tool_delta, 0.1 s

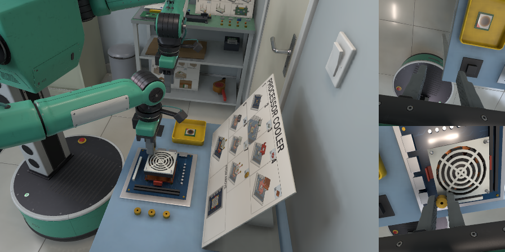R -88 596 586, 0 100 -1, -14 -1 -99, 17. L -48 536 836, -1 100 -1, -13 -1 -99, 48. Camera 675, 3 66 76, 100 -4 0

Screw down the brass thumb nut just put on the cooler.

R501500501500501560492 L500500500500500500500
